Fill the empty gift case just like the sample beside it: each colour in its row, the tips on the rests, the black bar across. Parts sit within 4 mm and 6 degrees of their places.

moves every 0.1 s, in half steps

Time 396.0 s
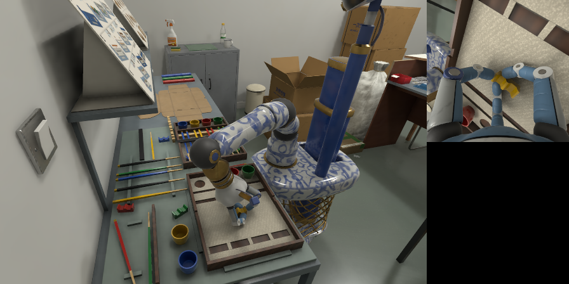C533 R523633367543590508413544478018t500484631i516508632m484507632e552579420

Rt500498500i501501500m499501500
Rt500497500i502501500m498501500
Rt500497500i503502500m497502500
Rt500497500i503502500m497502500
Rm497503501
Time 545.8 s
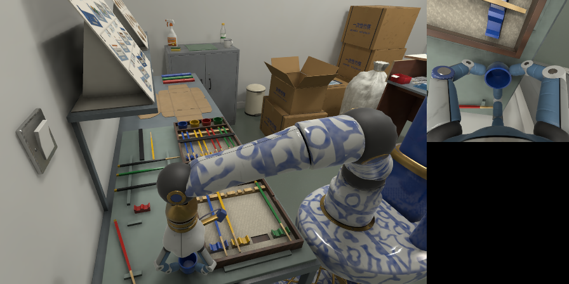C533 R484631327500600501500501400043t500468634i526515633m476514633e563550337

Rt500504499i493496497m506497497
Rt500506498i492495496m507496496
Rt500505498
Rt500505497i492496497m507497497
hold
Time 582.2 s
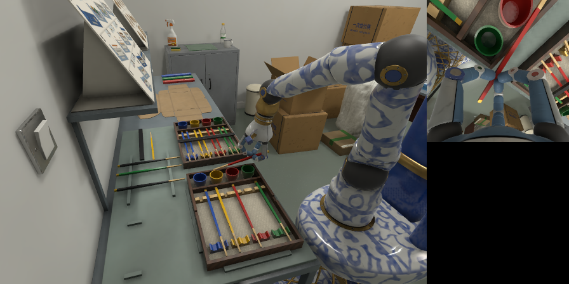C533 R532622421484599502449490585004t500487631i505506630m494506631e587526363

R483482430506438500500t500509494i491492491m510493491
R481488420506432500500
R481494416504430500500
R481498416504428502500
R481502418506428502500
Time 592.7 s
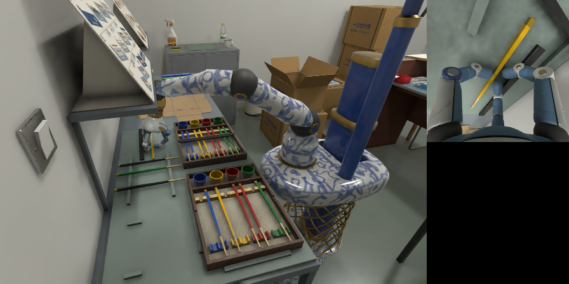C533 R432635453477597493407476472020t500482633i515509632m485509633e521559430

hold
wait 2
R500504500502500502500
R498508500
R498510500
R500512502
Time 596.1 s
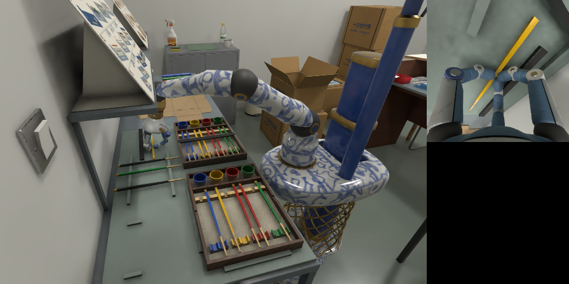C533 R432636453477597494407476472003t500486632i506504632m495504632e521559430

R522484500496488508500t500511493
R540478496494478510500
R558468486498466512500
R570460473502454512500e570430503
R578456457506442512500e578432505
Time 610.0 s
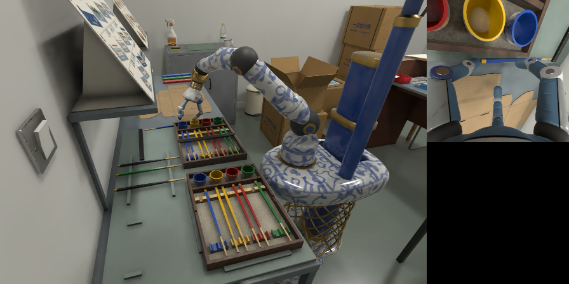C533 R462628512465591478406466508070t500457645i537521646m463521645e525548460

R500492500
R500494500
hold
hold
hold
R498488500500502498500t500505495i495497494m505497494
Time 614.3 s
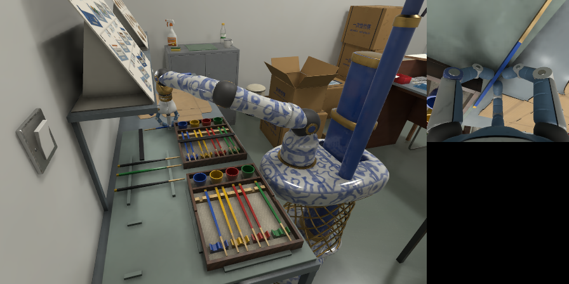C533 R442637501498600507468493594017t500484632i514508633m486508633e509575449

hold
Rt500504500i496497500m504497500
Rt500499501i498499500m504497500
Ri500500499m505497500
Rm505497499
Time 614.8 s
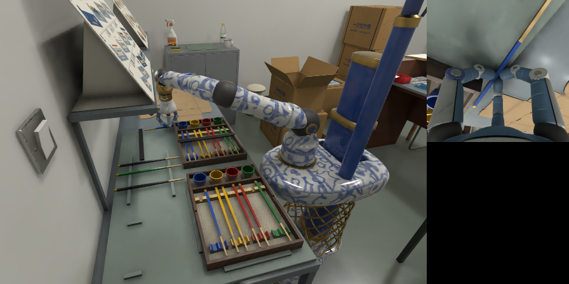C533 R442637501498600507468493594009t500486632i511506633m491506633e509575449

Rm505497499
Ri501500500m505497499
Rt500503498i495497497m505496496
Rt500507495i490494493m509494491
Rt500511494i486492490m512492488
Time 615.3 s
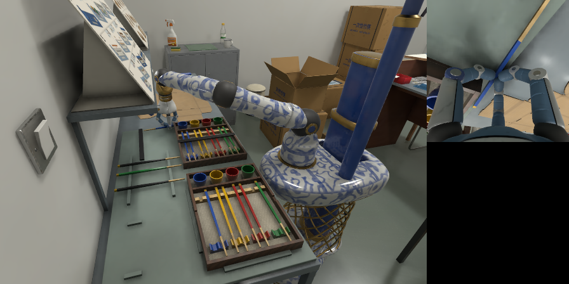C533 R442637501498600507468493594004t500486631i508505630m496505631e509575449

Rt500510494m511492489
Rm510491490
hold
hold
R500490502
R500478502498498504500
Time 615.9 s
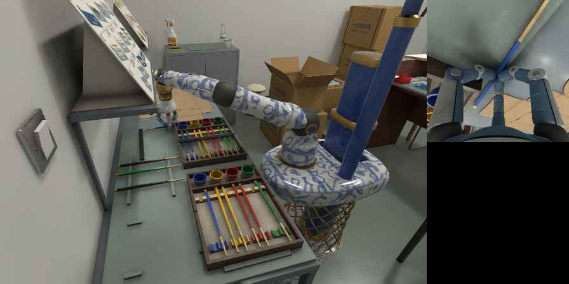C533 R442636501498600507468493594003t500487632i508505631m496505631e509574449

R502464498496488512500
R506458490494478518500
R512452474494470520500
R518448456496462522500
R525450430500458520500e556432440
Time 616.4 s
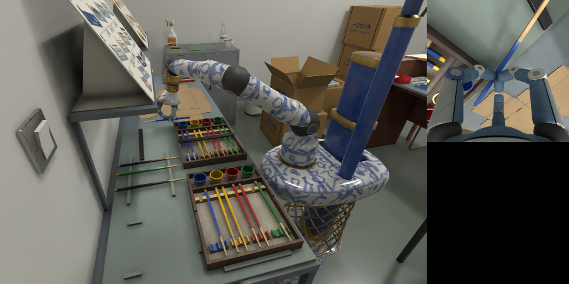C533 R445623494478598499445489583003t500487632i508505631m496505631e517560442

R533454410502456516500e565434431
R537462394502456512500e575438433
R541468388504458510500e579444437
R541476384506462506500t500511493m509491491e580454441
R541484382506466502500e578464447
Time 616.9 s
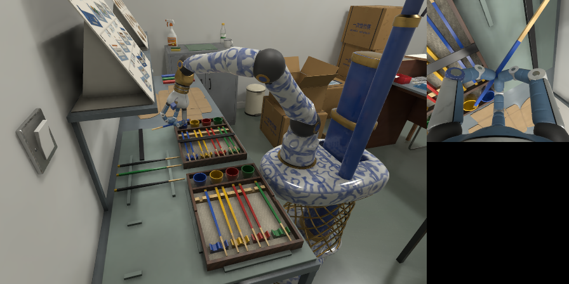C533 R455614464469595493420478555003t500487632i508505631m496505631e538543424

R541488382506468500500e574472453
R539490382506468498500e572478457
R539494382506470498500e566484463
R539498384506472498500e564490465
R541500384506472496500e558496468
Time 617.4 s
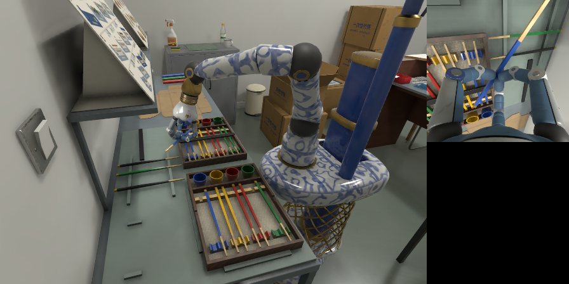C533 R467612431472596491407476529003t500487632i508505631m496505631e559538413

R541504384506472496500e552502468
R539506382504474496500e546504470
R539508384504474496500e540508472
R539510384504476494500e534512472
R541512384504476494500e530514472
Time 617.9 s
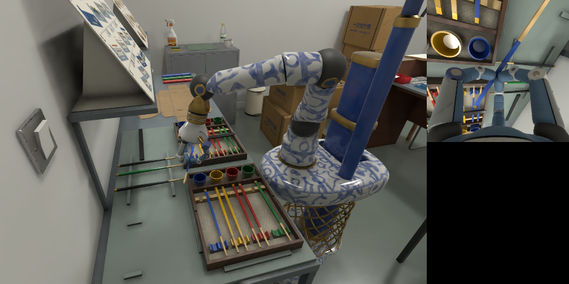C533 R479615398479597490402479504003t500487632i508505631m496505631e571539404

R539516384502476494500e524518470
R539518386502476494500e518522470
R537522390502478494500e514524470
R535524398502480496500e510524472
R529526416500484496500e506522476
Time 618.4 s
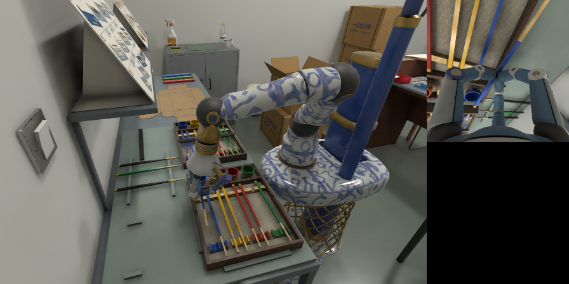C533 R490621368485598489403484483003t500487632i508505631m496505631e577546395

R521526436500488496500e500522480
R514524456500492498500t500511492m508490492e498516484
R510522472498494498500e498512490
R504516488
R500510496
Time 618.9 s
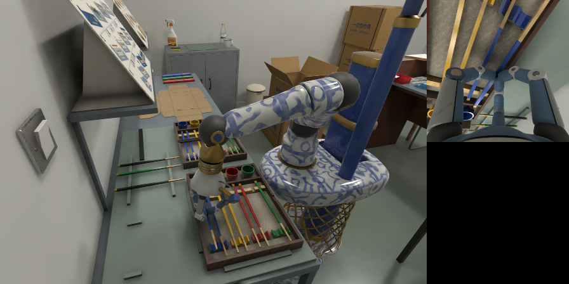C533 R493627359488599488404486477003t500487632i508505631m496505631e576550391

R500504500
hold
hold
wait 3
R498504498502498500500
R498510498504498502500
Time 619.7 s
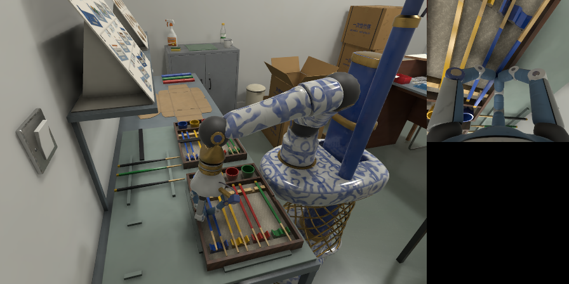C533 R493627359488599489404486477003t500487632i508505631m496505631e576551391

R498514498
R500514500
R500512502
R500508500
R500504500
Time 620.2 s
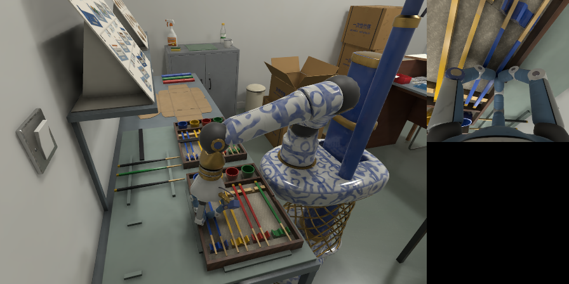C533 R493631359487599490404485476003t500487632i508505631m496505631e576552390

hold
hold
Rt500506496i494496496m504495497
Rt500501500i499500500m501500500
Rt500499500i501500500m499500500
Rt500498500i502501500m498501500
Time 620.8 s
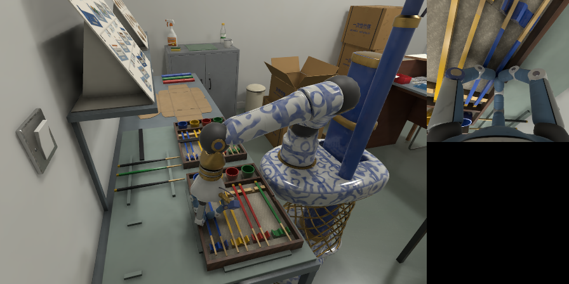C533 R493631359487599490404485476004t500486632i508505632m496505632e576552390

Rt500497499m498501499
Rt500497500i502502500m497502500
hold
Rm497502500
Rm497502501
hold
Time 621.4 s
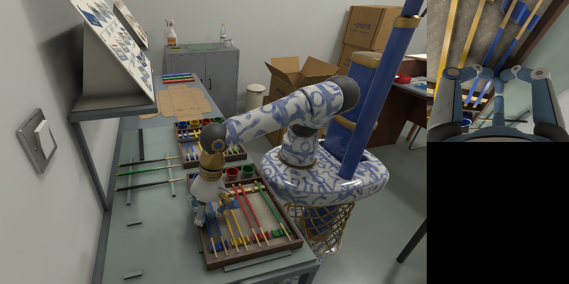C533 R493631359487599490404485476010t500484631i511507631m493507631e576552390

Rt500498501m497501502
hold
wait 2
R500492500
R498482504500498500500
R490478514502490504500t500501500i501500500m497501500
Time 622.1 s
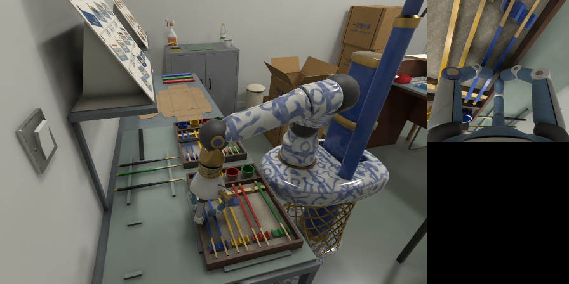C533 R492628360487599490404485475013t500482632i511507631m491508632e576551390

R482480526504480508500t500503500i502500501m496500500
R470484540508466512500
R460488554512456516500e488482516
R449492568514446518500e484480522
R441496580518436520500e476478528
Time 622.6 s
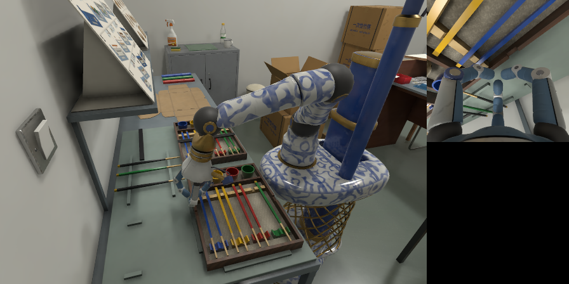C533 R481625374477597492425477438014t500485632i513507632m487508632e573546395

R433500585522432522500
R429502587526432520500
R425506587528432518500
R421510585530432516500
R417514581530434512500e434510527
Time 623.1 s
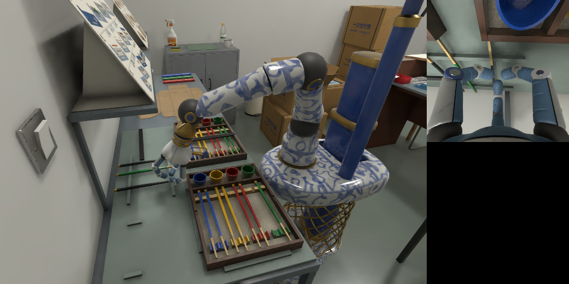C533 R459627398464593498483491402014t500485632i513507632m487508632e560542405

R417516573528440506500
R424518561524450504500
R436516549520460502500
R454514532514472500500
R468510518510482498500
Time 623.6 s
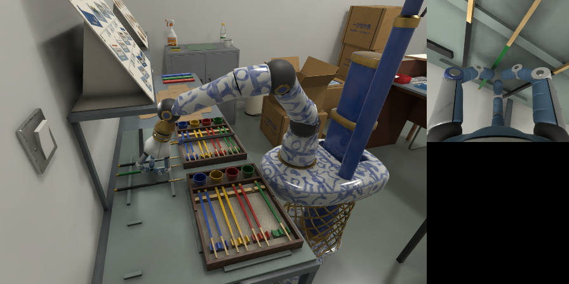C533 R442631411464593501522510403014t500485632i513507632m487508632e543547412

R480506510506490500500
R488504506502494500500
R494502504
hold
hold
hold
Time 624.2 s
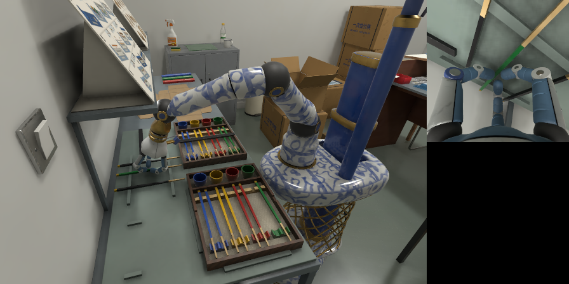C533 R439632413464593502525512404014t500485632i513507632m487508632e540549413

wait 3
R502502500502502500500t500498500i502501500m498501500
R502504500502504500500
R502508500
R500510500
R500506500
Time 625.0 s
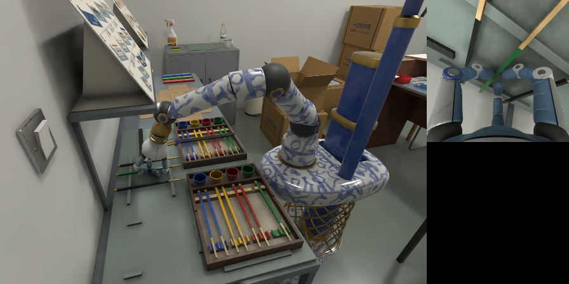C533 R440634413464593503524512404018t500483632i514508632m485509632e540550412

R500504500
hold
hold
hold
Rt500505500i496498500m504497500
hold
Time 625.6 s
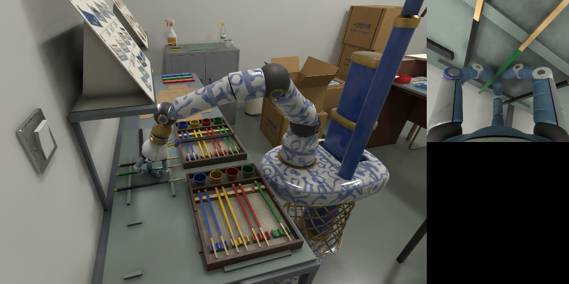C533 R440634413464593503524512404014t500485632i513508632m487508632e540550411

Rt500505500
Rt500499500i496498500m504498500
Ri501500500m504497500
Ri501500500m505497500
Rm505497500
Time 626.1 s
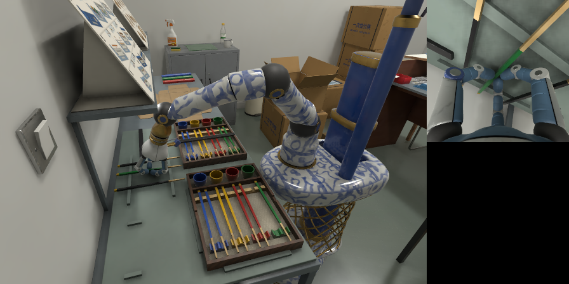C533 R440634413464593503524512404010t500485633i511507633m492505633e540550411

Ri499499500m501499499
Rt500505497i494496496m505496495
Rt500509495i489493492m509494491
Rt500511493i487492489m512492489
Ri490494492m510492491
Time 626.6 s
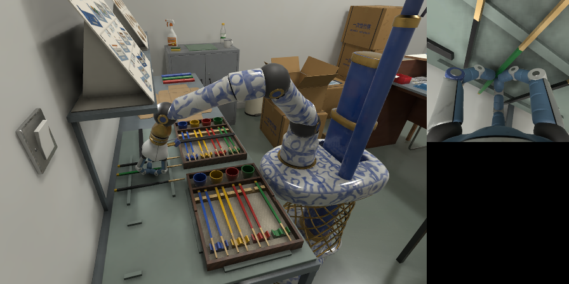C533 R440634413464593503524512404003t500486632i507505630m496505631e540550411

Rt500511493i489493491m509491491
Rm509491492
hold
hold
R498490494500504504500
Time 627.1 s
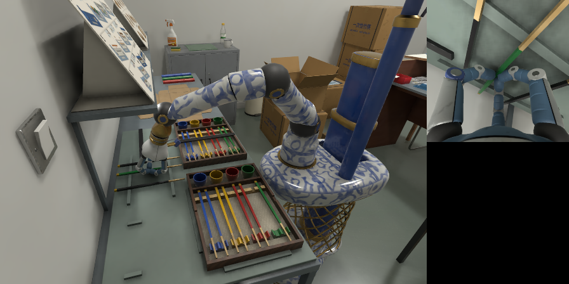C533 R440634413464593503524512404003t500486632i507505631m496505631e540550411

R498480488500506510500
R500478484500508512500
R500482484498508512500
R510488488498508508500i489493491m508490492
R522490492500508504500
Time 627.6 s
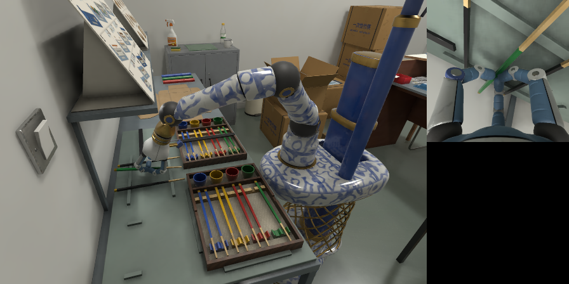C533 R441629409455589505515513402003t500486632i507505631m495505631e545548409

R542486490498510498500e536486484
R560482488496514496500e550480484
R582478481496522494500
R600474475494530490500
R612474467492538490500t500512492m507489492
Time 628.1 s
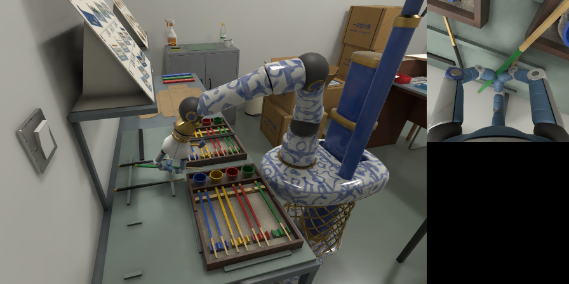C533 R462623404461592509495508400003t500486632i507505631m495505631e561542405

R618476463492542488500e590488477
R620480457494548488500
R618484451494552488500
R616490449494556490500
R616494445496560492500e576526469
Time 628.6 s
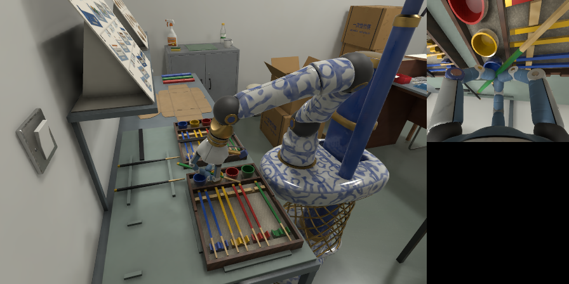C533 R495619391475595517450502414003t500486632i507505631m495505631e586541400

R614498441498562492500e572536463
R612504439498564492500e564540465
R608512439500566494500t500512491m506488493
R600516441502562496500
R584520449502554498500
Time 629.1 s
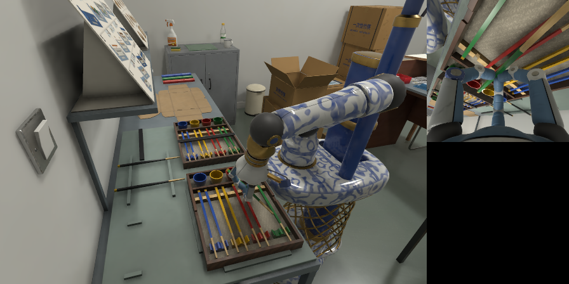C533 R525621376491596525411503455003t500486632i507505631m495505631e604551391

R566524459502544500500
R546526470502530498500
R528522482502518498500e510526484
R514516490500510498500
R506512496500504500500
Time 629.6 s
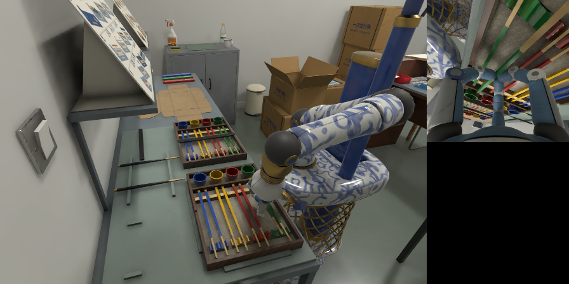C533 R534627370497596528403504475003t500486632i507505631m495505631e609559387

R500506500500502500500
R500502500m505487494
hold
hold
hold
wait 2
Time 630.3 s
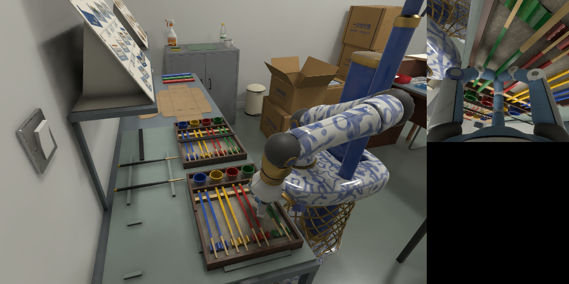C533 R534628370497596528403504476003t500486633i507504631m495504632e609559387

R500504500504496498500
R500508500506492496500
R498512500504494498500t501513490m504487494
R500514500502498500500
R500512500
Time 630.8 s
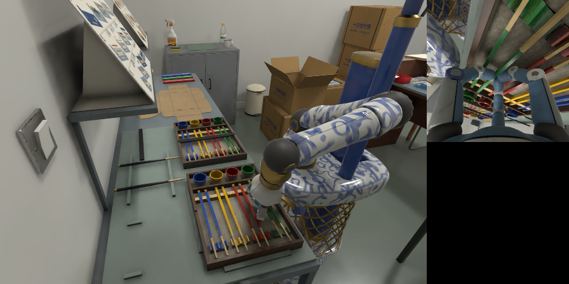C533 R534630370497595531404506472003t500486633i507504631m495504632e608561386

R500506500
hold
hold
R500500500t500507495i494496495m503495497
Rt500499500i499500500m501500500
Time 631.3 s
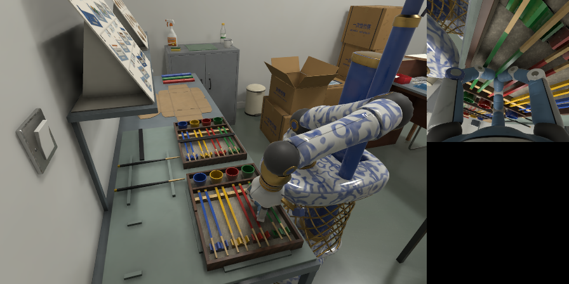C533 R534631370497595531404506472003t500486633i507504631m495504632e608561385

Ri501500500m499500500
Rt500498500i502501500m499501500
Rt500498500m498501500
Rt500497500i502501500m498502500
Rt500496500i505503500m492504500
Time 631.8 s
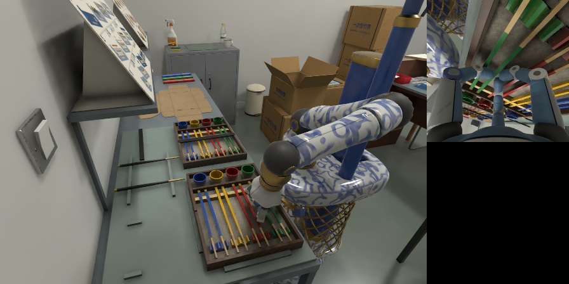C533 R534631370497595531404506472009t500483633i509506632m493506632e608561385

Rt500498500i505503501
Rt500501500i505502501
Rm497501500
hold
hold
R500496502
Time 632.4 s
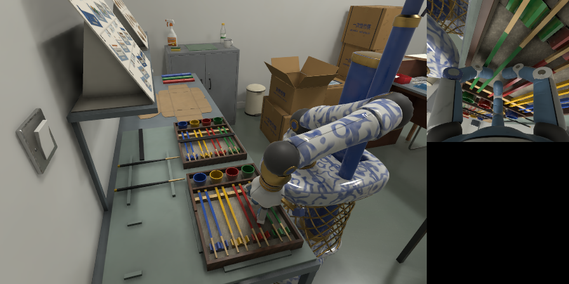C533 R534631370497595531404506472018t500483633i515508632m486509632e608561385

R500492502
R500486500
R500484500
R500490500
hold
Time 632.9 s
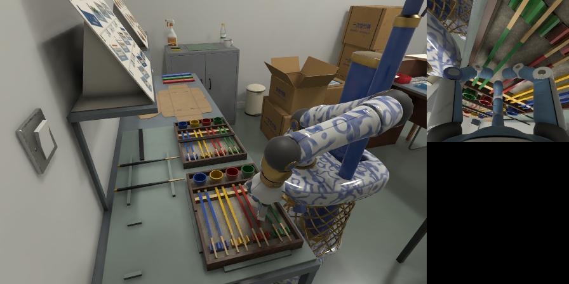C533 R534628370497595531404506472018t500483633i515508632m485509632e608560386

hold
R496486504502498500500t500497500i502502500m497501500
R488472508504494500500t500496500i504502500m496502500
R470464520506490498500
R452462532510484496500e468494496
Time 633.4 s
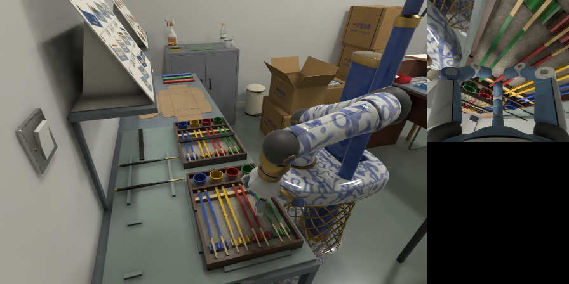C533 R531623372496594534405507468025t500479633i518510632m482510632e606557387

R430466547518476496500i501501500
R416472559522470496500
R407480567524468492500
R403488571524466490500
R399496573524466490500e432512491
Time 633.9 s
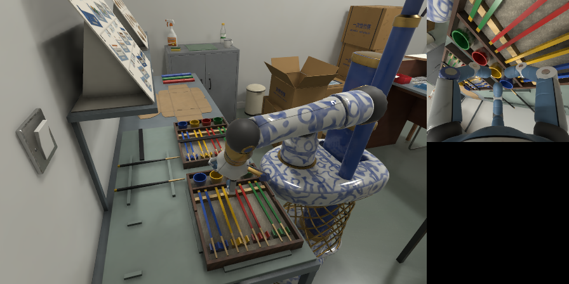C533 R507616389491586550418522447027t500479633i519511633m482511632e589557385

R399500575524466490500e430520489
R401506575524468488500
R403510577524468486500
R403514577522468484500
R403516577520470484500e422524507
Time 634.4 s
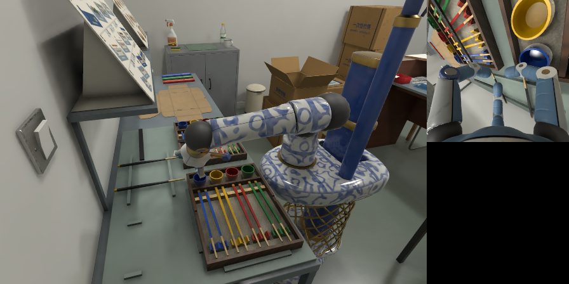C533 R480618410485575564442546433027t500479633i519511633m482511632e568561385

R403518577518472484500e422528511
R407520575516472482500e422524519
R409520575514472482500e422522527
R413520575512474482500e424522531
R415520575510474480500e424524537
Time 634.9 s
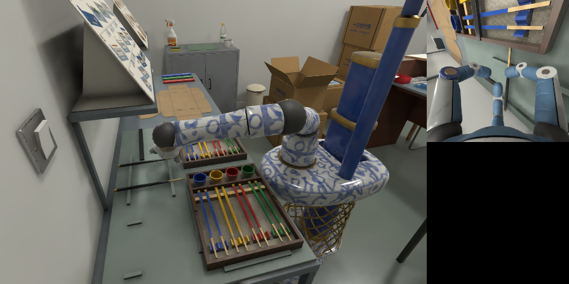C533 R454623431482568571469565430027t500479633i519511633m482511632e546568391

R417520573508474480500
R419520573504476480500
R423518573502476480500
R425518573498476480500
R429516569496476480500
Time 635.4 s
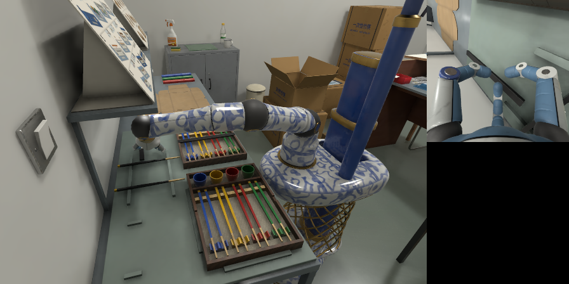C533 R432628451481569570499571429027t500479633i519511633m482511632e525574407

R437514563494478482500
R446512552492482484500
R460508538492486488500
R472508528494490492500
R484508516496494496500
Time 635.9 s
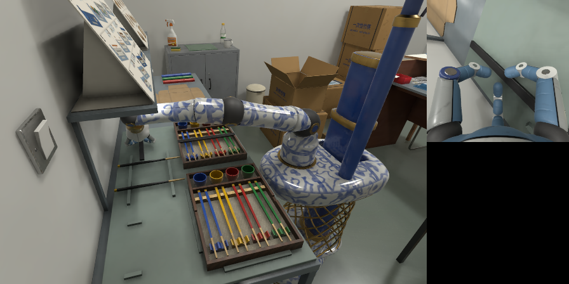C533 R419631464481575563520566427027t500479633i519511633m482511632e512581426

R492506508498496498500
hold
hold
R500500500
hold
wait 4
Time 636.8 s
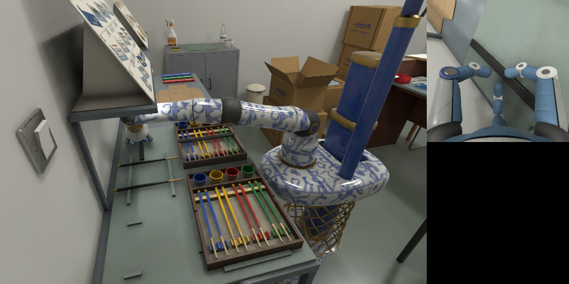C533 R418632465481576562522565427027t500479633i519511633m482511632e511581427

R502504500498500502500
R504506500
R504508498
R502510500
R500508500
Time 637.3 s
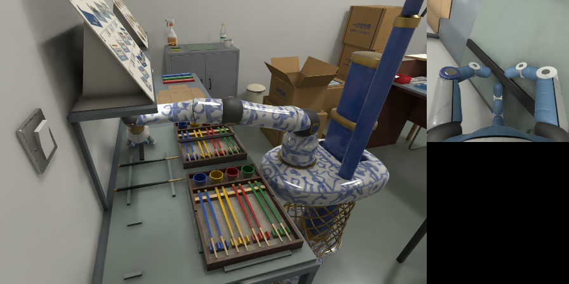C533 R418634465480576561521564427027t500479633i519511633m482511632e512580426

R500506500
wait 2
Rt500503500i498500501m502499501
Rt500506500i493497501m507496501
Ri491496500m509495500
Rt500504500i495498500m505497500
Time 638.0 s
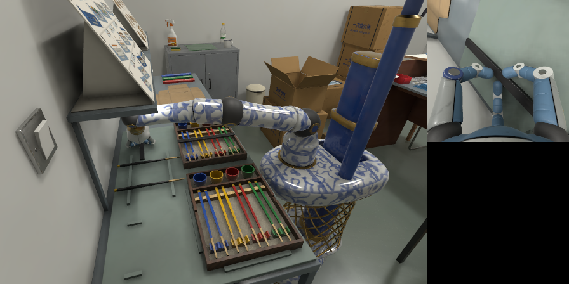C533 R419634464481577561522564426018t500484633i516508634m485508634e512581425

Rt500504500i499501499m501501499
Rt500504500
Rt500500499i496500498m504500498
Rt500500498i493498497m507497496
Rt500502497i490496495m511495494
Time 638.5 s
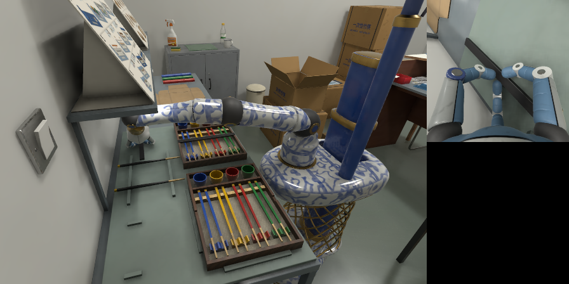C533 R418634465480577561521564426016t500487632i515507633m485507634e512581425

Rt500505496i487495492m513494492
hold
hold
Rt500501500
hold
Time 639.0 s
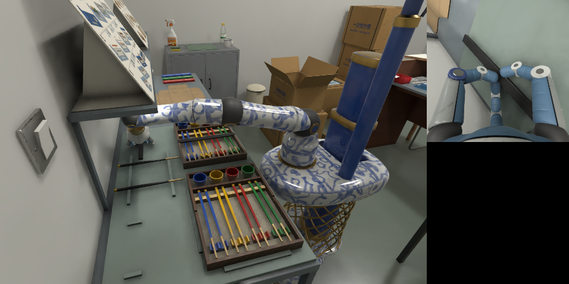C533 R418635465480577561521564427011t500491628i515504633m485503633e512581425

hold
hold
hold
hold
hold
